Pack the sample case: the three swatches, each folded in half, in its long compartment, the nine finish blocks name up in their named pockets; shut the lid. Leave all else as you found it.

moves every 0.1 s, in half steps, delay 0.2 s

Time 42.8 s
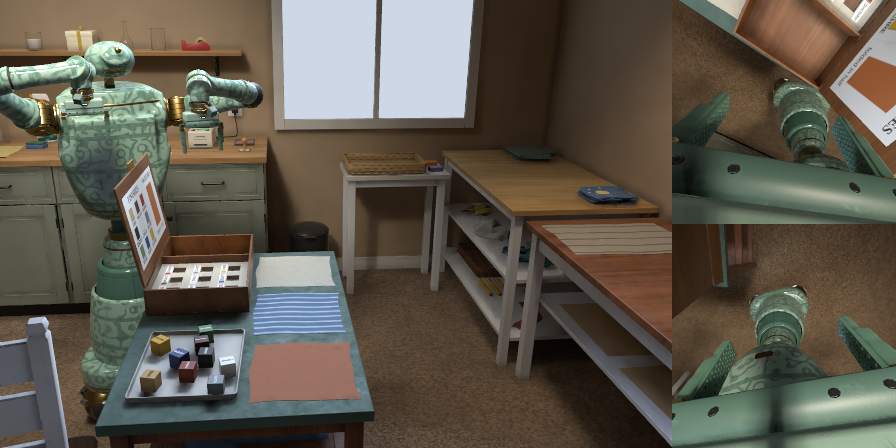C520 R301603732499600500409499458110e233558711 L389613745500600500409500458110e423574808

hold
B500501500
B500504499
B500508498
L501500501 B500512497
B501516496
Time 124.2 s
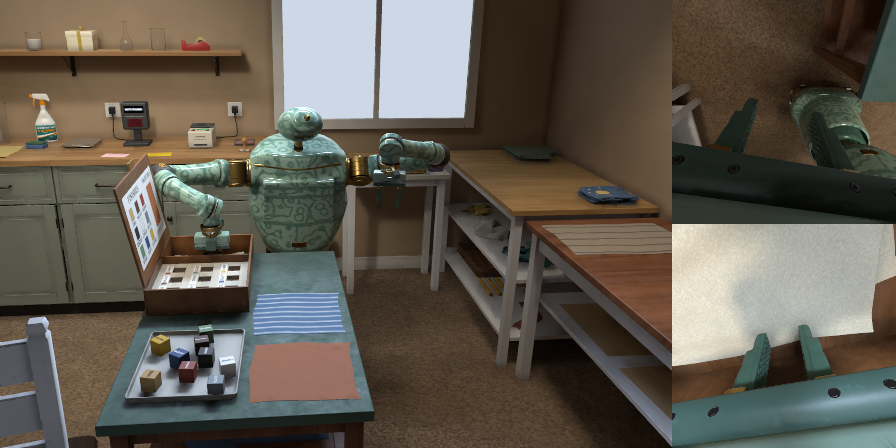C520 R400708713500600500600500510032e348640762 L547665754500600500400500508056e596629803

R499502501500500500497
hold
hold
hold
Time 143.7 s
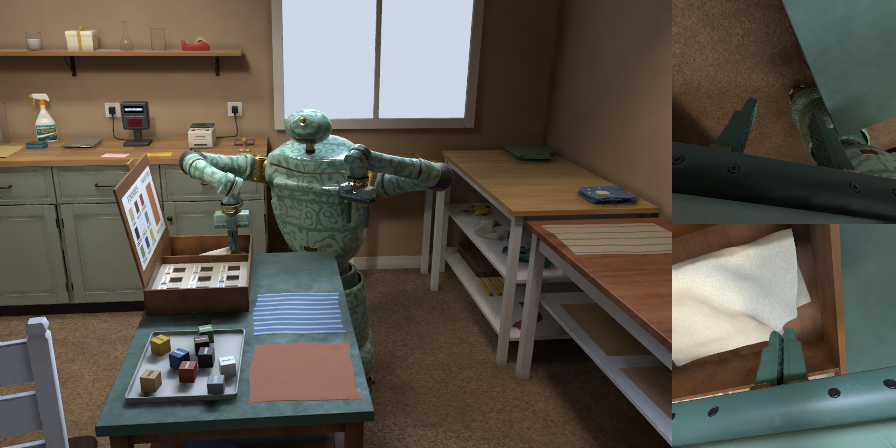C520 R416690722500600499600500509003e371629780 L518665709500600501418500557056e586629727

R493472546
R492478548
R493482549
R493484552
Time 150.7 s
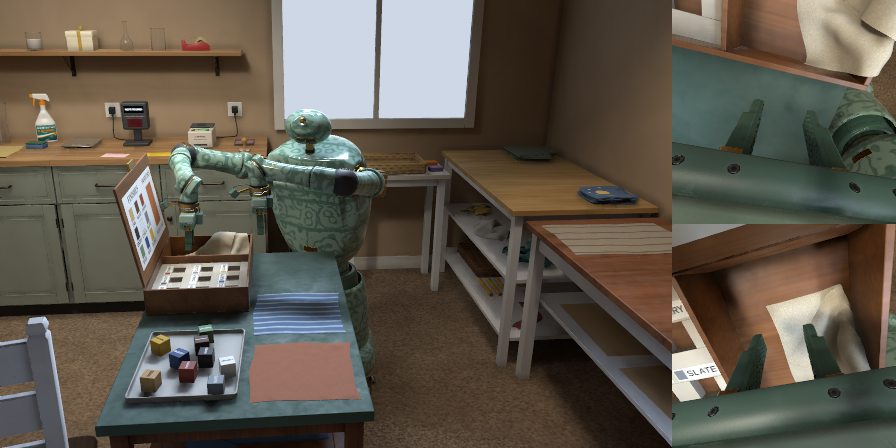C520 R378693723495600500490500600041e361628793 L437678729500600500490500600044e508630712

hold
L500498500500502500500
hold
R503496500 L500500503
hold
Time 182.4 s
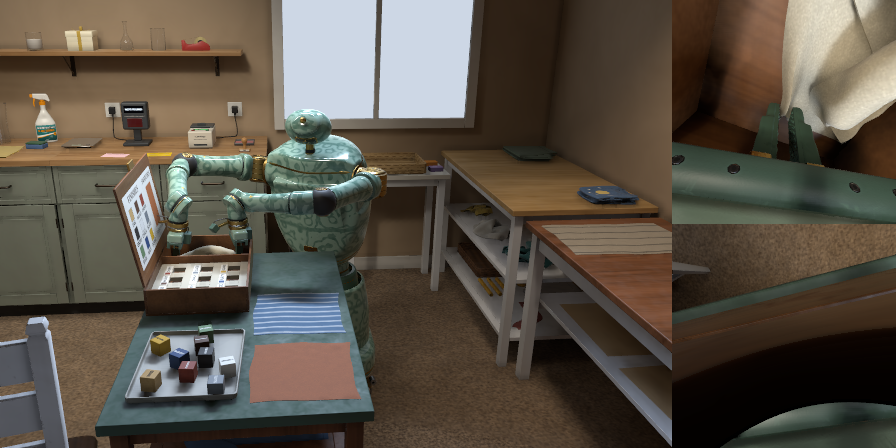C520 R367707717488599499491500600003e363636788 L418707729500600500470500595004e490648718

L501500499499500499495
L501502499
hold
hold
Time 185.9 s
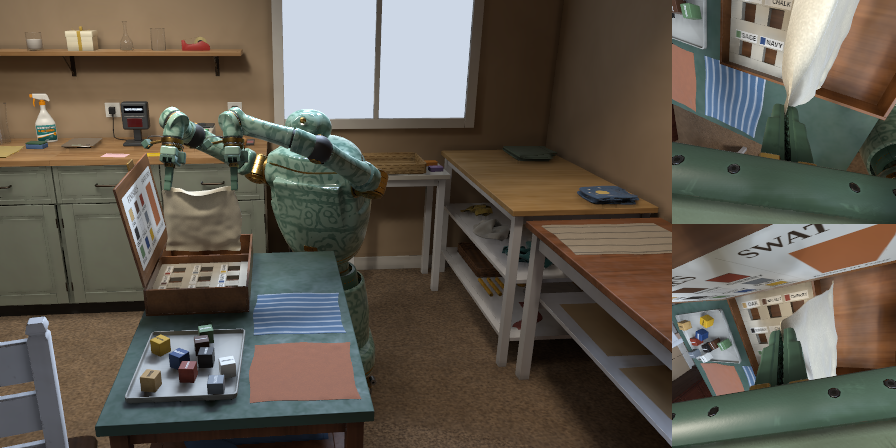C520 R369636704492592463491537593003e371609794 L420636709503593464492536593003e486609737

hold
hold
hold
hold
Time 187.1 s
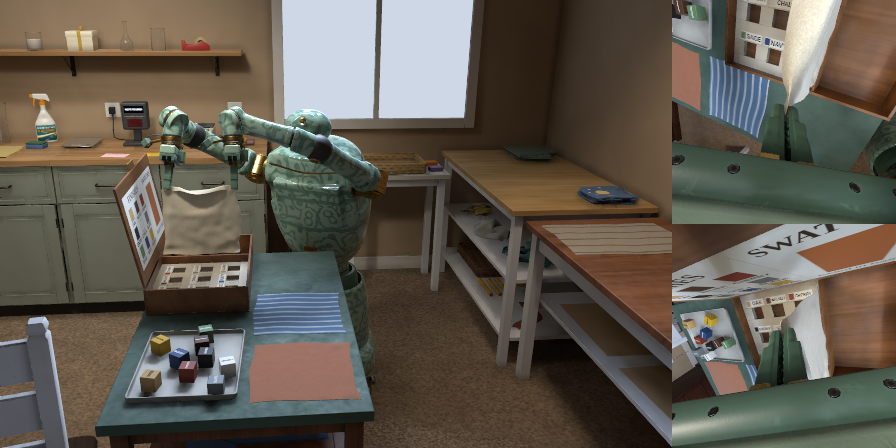C520 R369636704492592462491538592003e371609794 L421635709504593463492537592003e487609737

hold
hold
hold
hold
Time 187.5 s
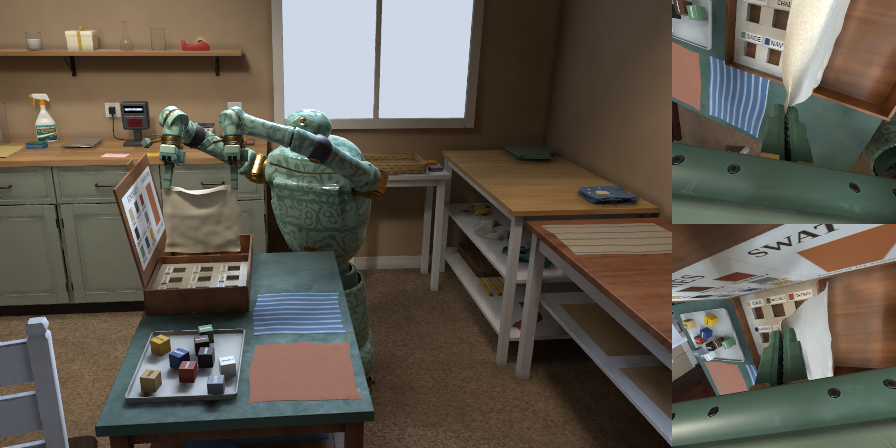C520 R369636704492592462491538592003e371609794 L420635709503593463492537592003e487609737

hold
hold
hold
hold
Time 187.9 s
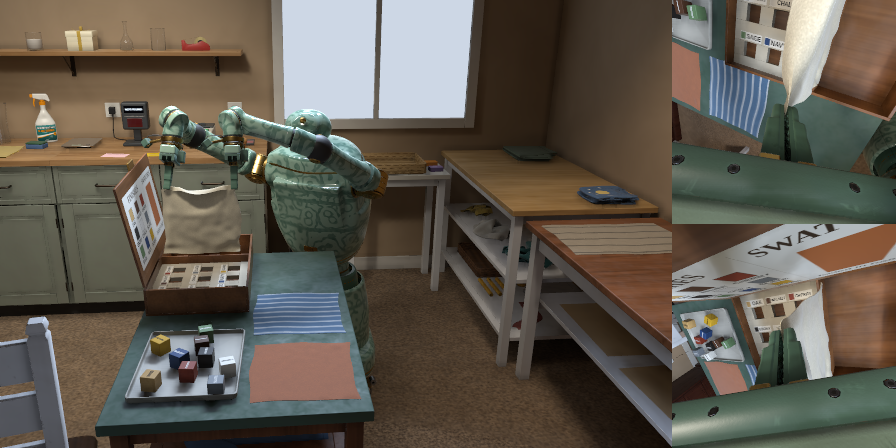C520 R369636704492592462491538592003e371609794 L420635709503593463492537592003e487609737

hold
hold
hold
hold
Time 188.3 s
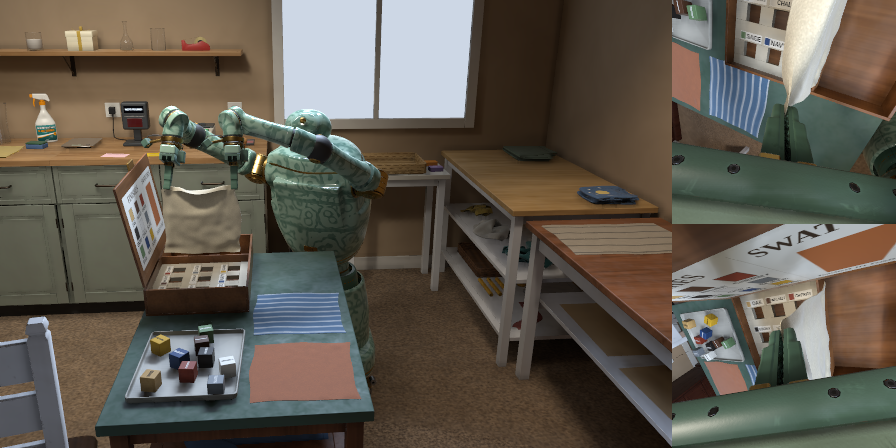C520 R369636704492592462491538592003e371609794 L420635709503593463492537592003e487609737

hold
hold
hold
hold
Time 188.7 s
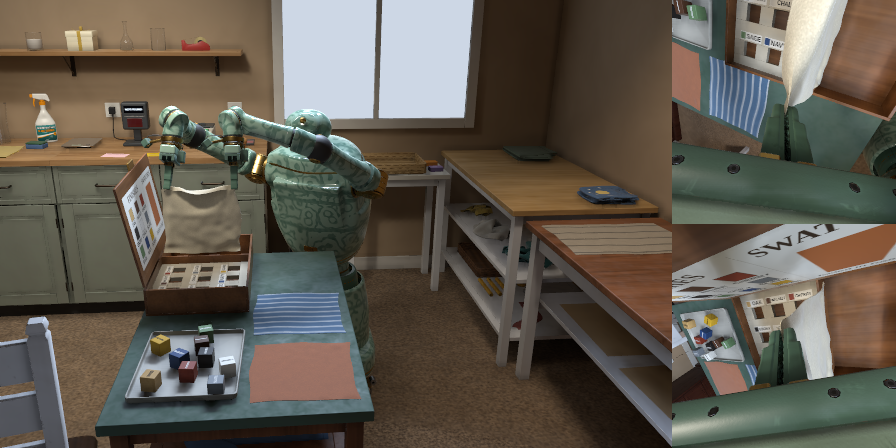C520 R369636704492592462491538592003e371609794 L421635709503593463492537592003e487609737

hold
hold
hold
hold
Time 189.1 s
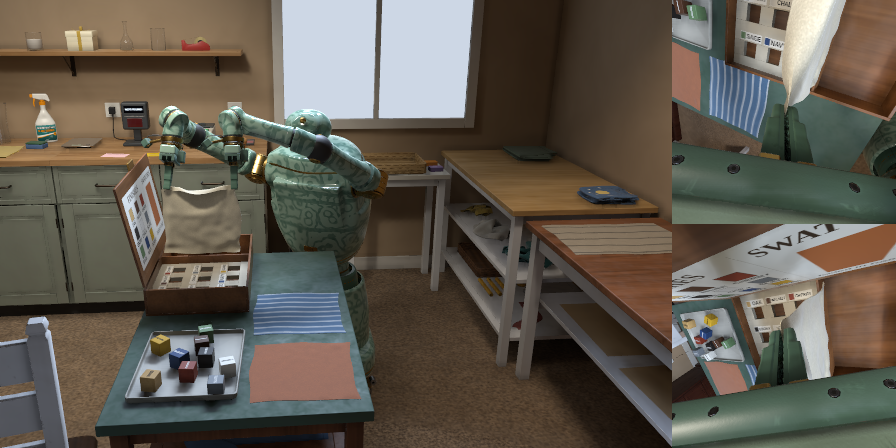C520 R369636704492592462491538592003e371609794 L421635709503593463492537592003e487609737

hold
hold
R501498499 L501498499
R506500486499502501500 L506498486497500500500
R514502474496502501500 L513500472494500500500
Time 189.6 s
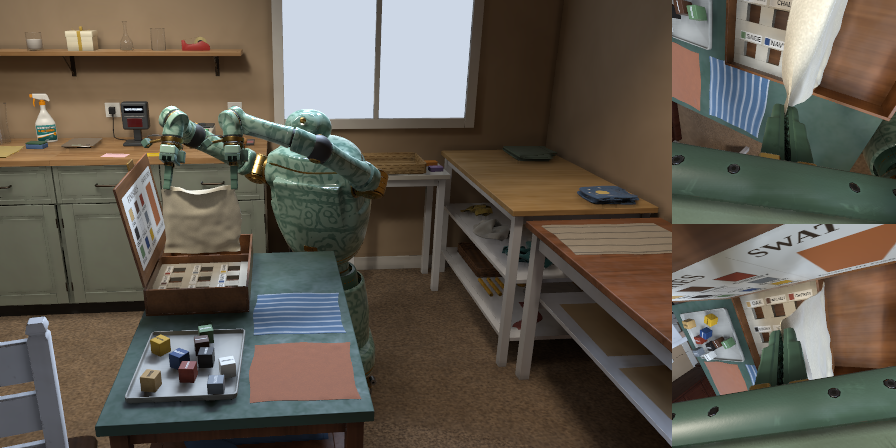C520 R369636704492592462491538592003e371609794 L421635709503593463492537592003e487609737

R517504465493500501500 L516504464493500501500
R514510465492500500500 L513510467492500500500
R508530476 L508528476
R501546489 L503546489
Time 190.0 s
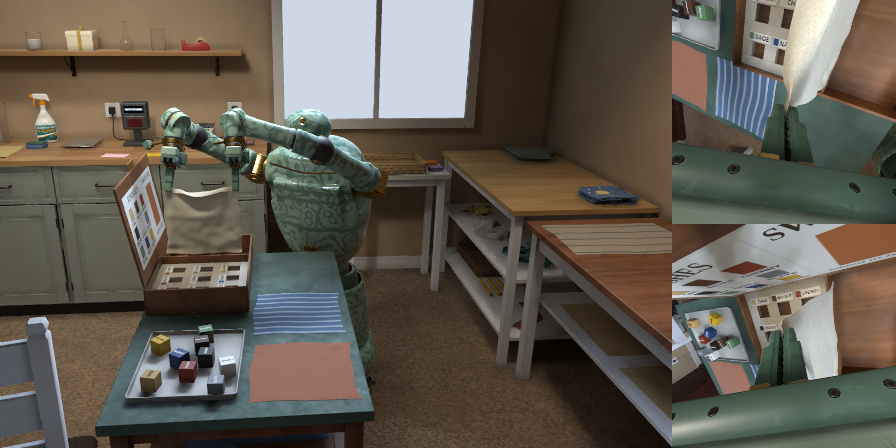C520 R371637698491591459491541591003e373611789 L423636702503591459492541591003e489610733

R498548504503500500500 L500548506503500500500
R499542520506500500500 L499542523508500500500
R498538537508500500500 L498538537510500502500
R496534544510500502500 L496534544510500502500
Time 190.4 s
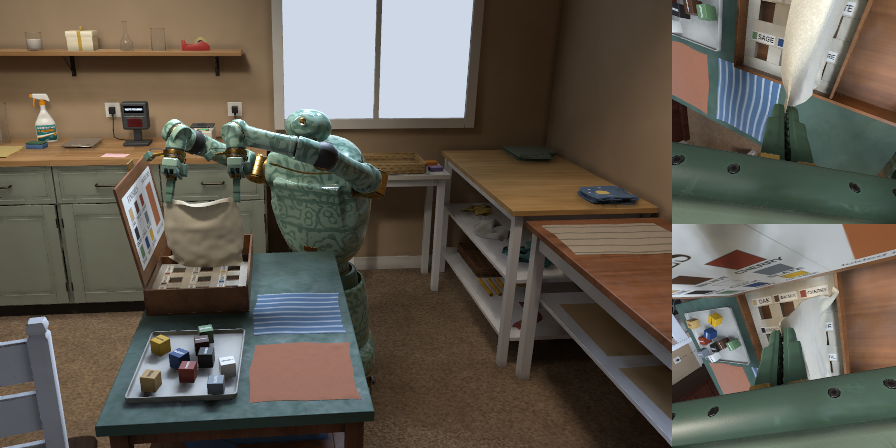C520 R372647696491591459492540591003e370615790 L423645701504591459492541591003e492614728

R496532547511500501500 L496532547511500501500
R498530548511500501500 L496530547511500501500
R498528548511500501500 L498528548511500501500
R496528547511500501500 L498526548511500501500
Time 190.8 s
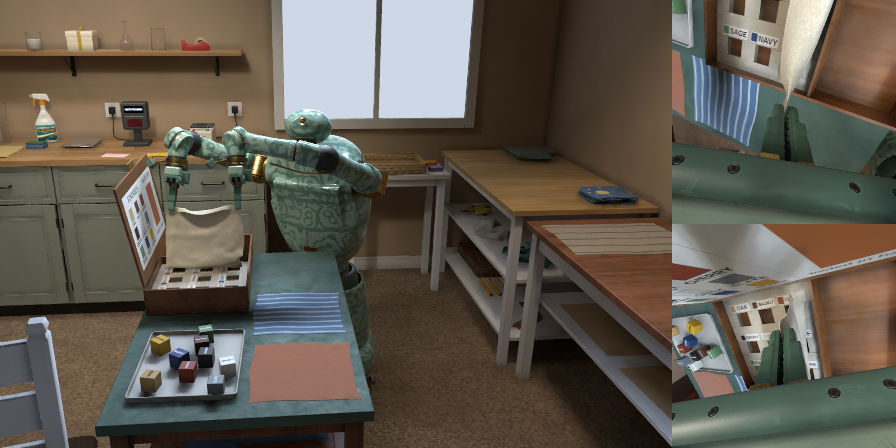C520 R371654704491593464491535593003e366616795 L423652709503594465491535593003e492615727

R496528547511500501500 L495526548511500501500
R498528548511500501500 L495528548511500501500
R496528549511500501500 L496528549513500502500
R498528548514500501500 L498528548513500502500e493518493
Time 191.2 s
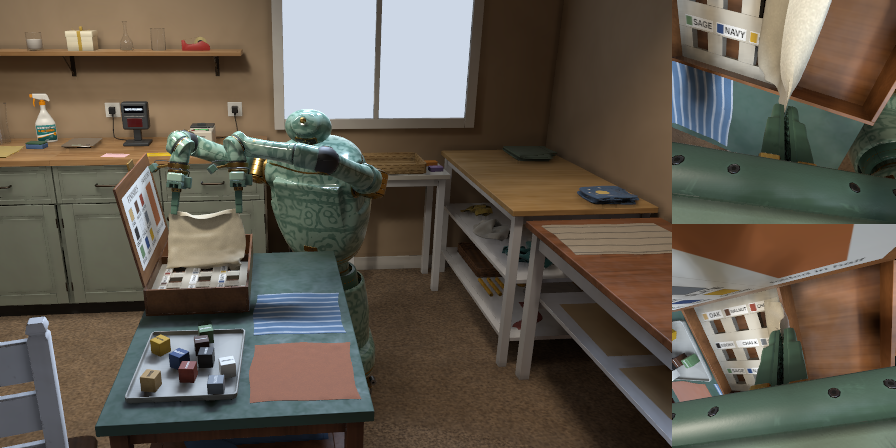C520 R370661716490596473491526596003e361618802 L421660720502596474491526596003e492616727

R496528547514500501500 L496528547513500502500
R496530547513500502500 L498530545511500501500
R496530547513500502500 L496530547511500501500
R496530544511500501500 L496532547513500502500
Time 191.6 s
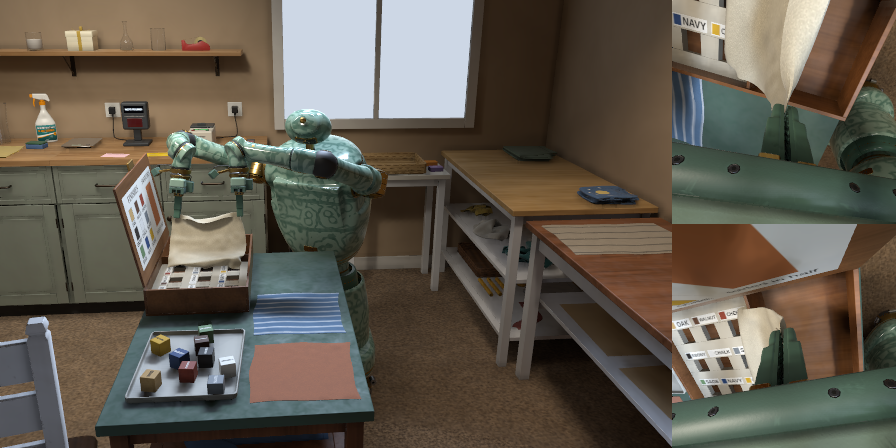C520 R369668726489598482491517598003e358619807 L421666730501598483491517598003e490620726

R498532542513500499500 L496532544514500501500
R498534542514500501500 L497532541514500501500
R498532540513500502500 L498532540511500501500
R498528534511500501500 L498530534510500502500
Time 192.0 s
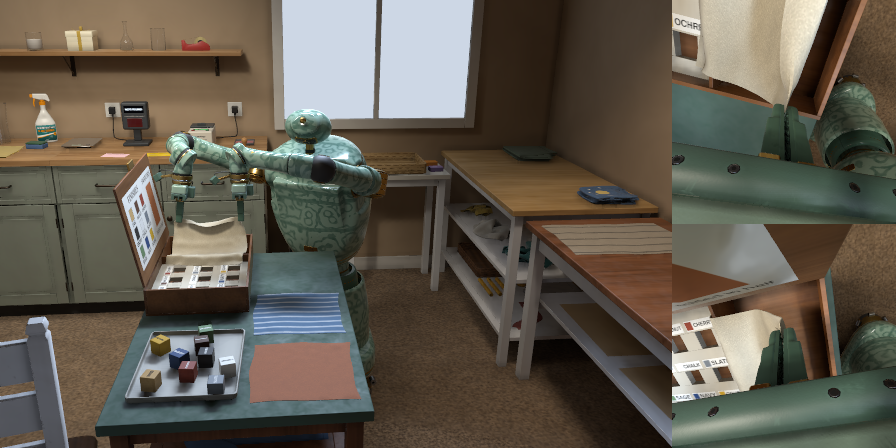C520 R368675735489599491491508599003e355621811 L420673740501600492491508599003e489624725

R497522527508500500500 L499522525508500500500
R499516517506500500500 L498516518507500502500
R501508510
R501502504503500500500
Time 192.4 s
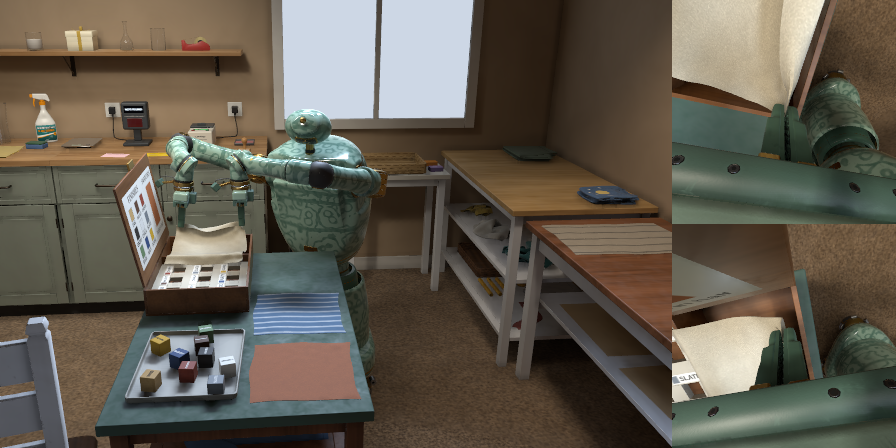C520 R368681742488599498491501600003e354623813 L419679747500600499491501600003e488628724

L501498501
hold
hold
hold
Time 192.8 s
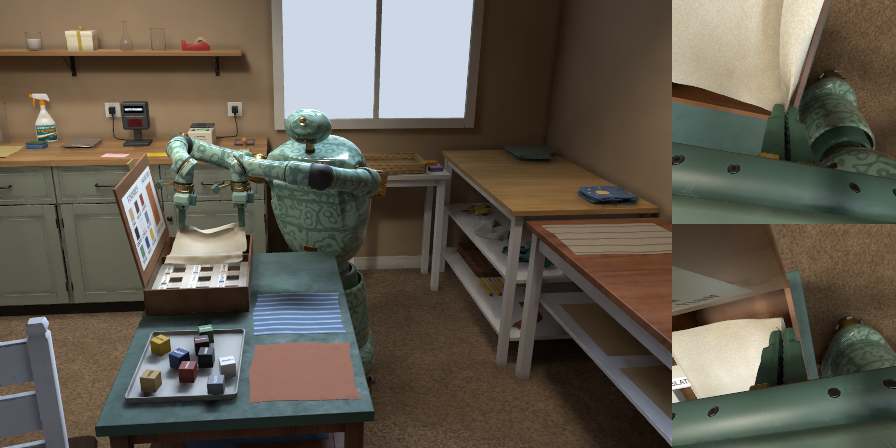C520 R368681743488599499491500600003e354623813 L419680747500600500491500600003e488629724

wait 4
R501498504 L501500504
R500500508 L501500510501500499500
R499500514 L499500514
R499500517 L499500517
R499500517 L499502520
